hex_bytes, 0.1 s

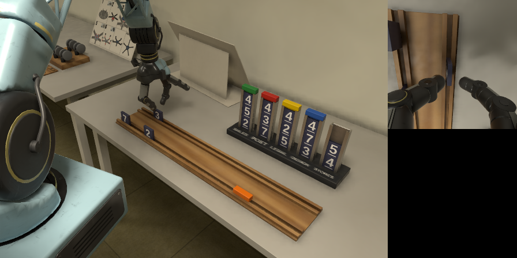R -135 591 1045, 8 99 9, 70 -12 71, 22, tips 0 -24 176, 30 124 157, 0 21 178, -30 124 157. Camera 678, 0 56 83, 100 0 0

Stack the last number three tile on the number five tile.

8047EC87A800800800DF380081F7F98008008008007D47F3800800800
